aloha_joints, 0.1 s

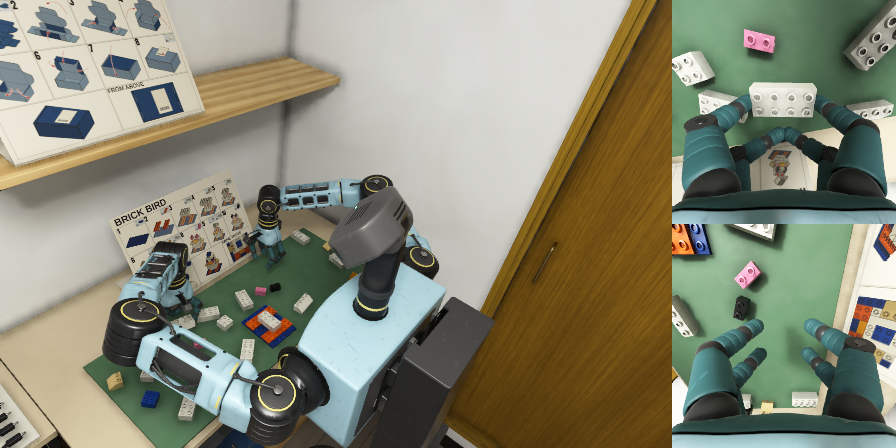R joints 100 41 -110 85 -81 77 -138, 538 -222 90, 0 0 -100, 100 -1 0, 41, tips 18 -29 131, 19 28 131, -19 28 131, -19 -29 131. L joints 99 21 -113 76 103 -73 -52, 542 100 68, 0 0 -100, 24 97 0, 56, tips 19 35 131, 19 -38 131, -19 -5 124, -19 6 124. Torso joints 657. Base. Camera -182 543 1027, 43 -68 -59, -78 -61 14
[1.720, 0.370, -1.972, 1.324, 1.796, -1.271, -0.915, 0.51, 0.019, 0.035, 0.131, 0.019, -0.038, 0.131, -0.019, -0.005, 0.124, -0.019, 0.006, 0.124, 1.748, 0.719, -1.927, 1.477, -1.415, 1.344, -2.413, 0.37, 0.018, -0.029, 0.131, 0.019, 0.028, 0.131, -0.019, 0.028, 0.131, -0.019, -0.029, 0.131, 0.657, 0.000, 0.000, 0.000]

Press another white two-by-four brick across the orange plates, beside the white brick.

[1.747, 0.324, -1.955, 1.398, 1.797, -1.282, -0.992, 0.37, 0.019, 0.004, 0.121, 0.019, 0.010, 0.113, -0.019, 0.007, 0.116, -0.019, -0.007, 0.117, 1.746, 0.718, -1.928, 1.477, -1.416, 1.341, -2.413, 0.36, 0.018, -0.029, 0.132, 0.019, 0.028, 0.131, -0.019, 0.029, 0.131, -0.019, -0.028, 0.131, 0.658, 0.000, 0.000, 0.000]
